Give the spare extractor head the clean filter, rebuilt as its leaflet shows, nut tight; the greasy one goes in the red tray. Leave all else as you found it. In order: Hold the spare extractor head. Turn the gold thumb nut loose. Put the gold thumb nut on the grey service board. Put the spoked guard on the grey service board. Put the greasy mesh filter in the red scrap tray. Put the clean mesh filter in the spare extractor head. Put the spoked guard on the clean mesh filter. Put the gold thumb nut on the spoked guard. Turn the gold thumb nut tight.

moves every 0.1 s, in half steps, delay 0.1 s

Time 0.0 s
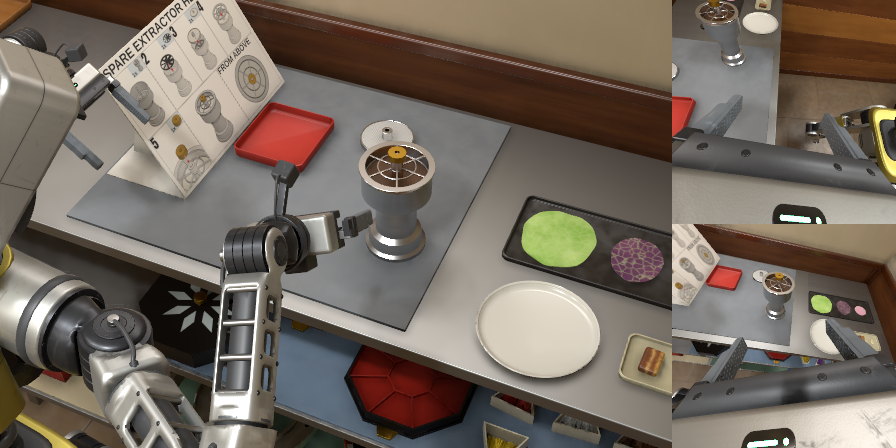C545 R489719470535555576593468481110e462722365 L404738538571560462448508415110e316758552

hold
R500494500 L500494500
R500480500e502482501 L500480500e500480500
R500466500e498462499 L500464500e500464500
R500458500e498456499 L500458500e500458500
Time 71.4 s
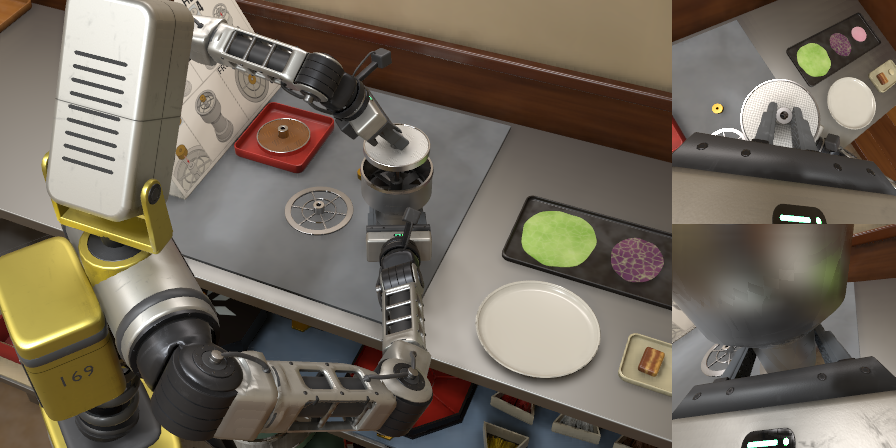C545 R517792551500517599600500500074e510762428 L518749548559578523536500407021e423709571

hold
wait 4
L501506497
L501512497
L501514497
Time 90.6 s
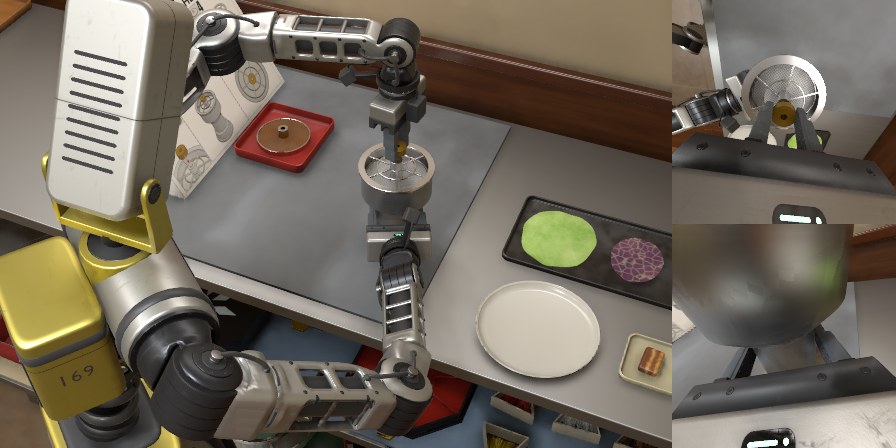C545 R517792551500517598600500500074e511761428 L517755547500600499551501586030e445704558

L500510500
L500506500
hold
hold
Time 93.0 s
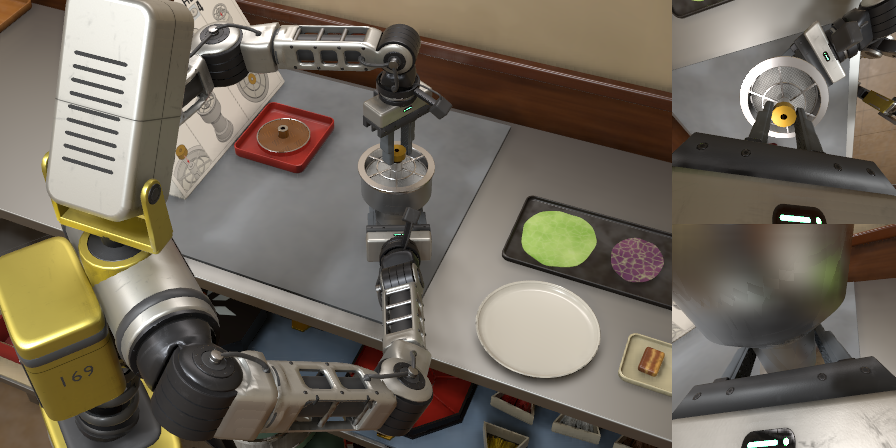C545 R517791551500517598600500500074e511761428 L517758547500600500410500456030e446711559

L499500503500608500500
L499500503500608500500
L499500503500606500500
L499500503500606500500
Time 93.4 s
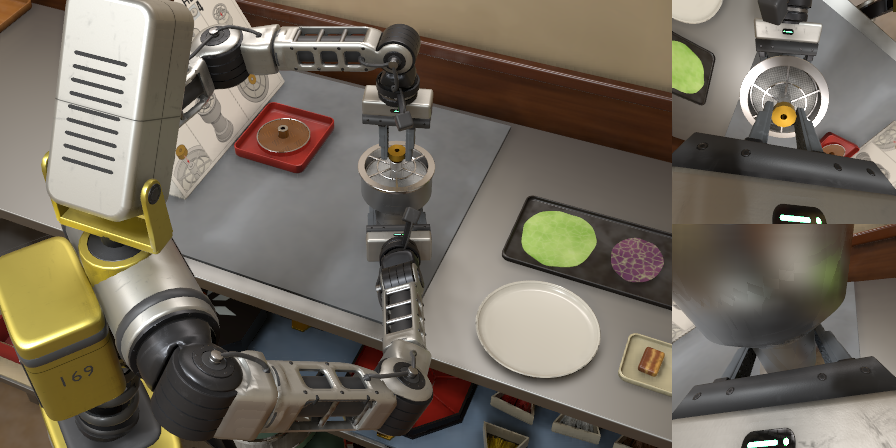C545 R517791551500518598600500500074e511761428 L517758547500600500403500526030e446712559

L499500503500608500500
L499500503500608500500
L501500502500608500500
L500500500500600500500
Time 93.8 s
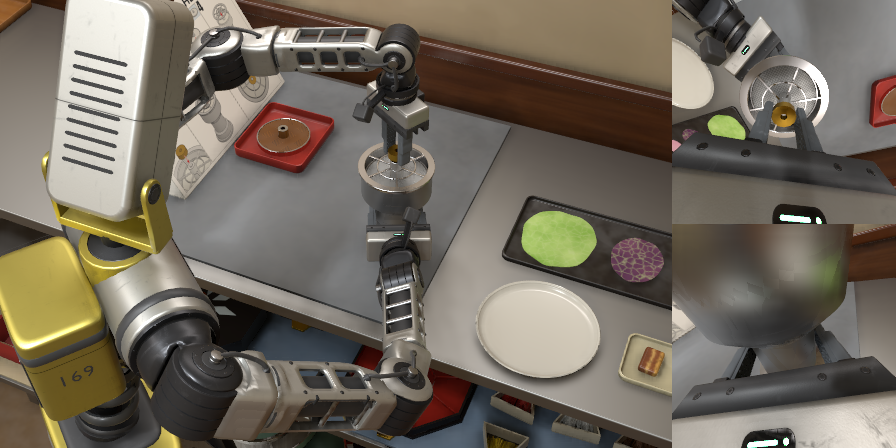C545 R517791551500518598600500500074e511761428 L516758547500600499462500593030e446713559

L500500500502562499500
L500500500500522500500
hold
hold
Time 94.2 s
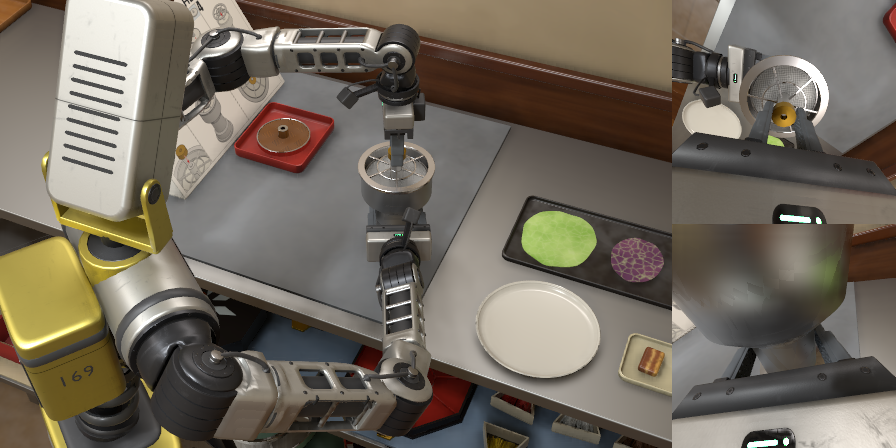C545 R517791551500517598600500500074e511761428 L516758547500600500499500600030e446713559

L500500500500500500516
hold
hold
L500500500
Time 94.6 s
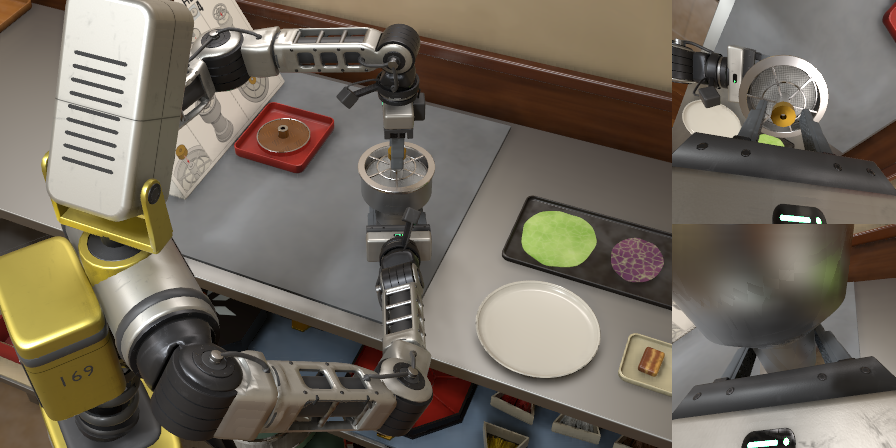C545 R517792551500517598600500500074e511762428 L516758548500600500499500600046e446713559

L500500500500492500500
L500500500500454500500e500494500
L500500500500414500500
L500500500500396500500
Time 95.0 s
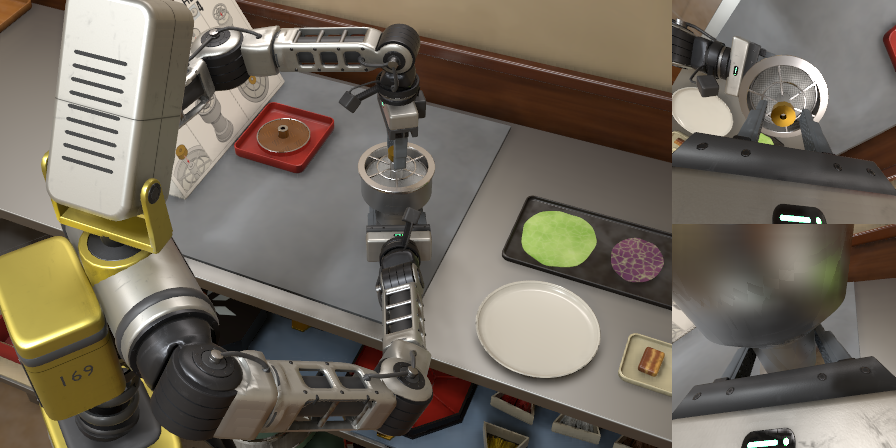C545 R517792551500517598600500500074e511761428 L516757548500600500466500594046e446712559

L500502500500394500500
L500500500500392500500
L500500500500392500500
L500500500500392500500
